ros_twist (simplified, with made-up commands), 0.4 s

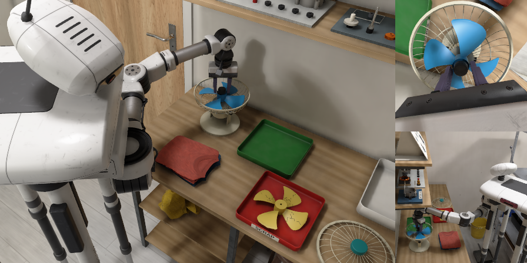R 557 522 186, 1 0 -100, -100 6 -1, 42. Base. Camera 375 -646 1059, 5 73 -69, 100 -7 0

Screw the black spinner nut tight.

twist: {linear: {x: 0.000, y: 0.001, z: -0.001}, angular: {x: -0.02, y: 0.01, z: 1.94}}
gripper: {position: 0.042}
cmd_vel: {linear: {x: 0.000, y: 0.000}, angular: {z: 0.000}}
